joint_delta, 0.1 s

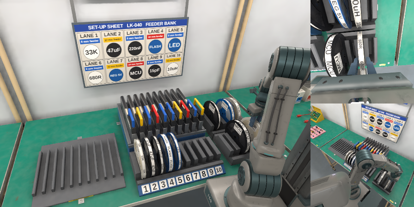R joints 108 14 -17 121 6 46 -44, -159 -338 136, 0 0 -100, -99 -10 0, 23. Torso joints 492. Base. Camera 507 362 827, -17 -80 -58, -98 19 3

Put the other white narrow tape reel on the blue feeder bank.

R500499500501500500500477 B500500500
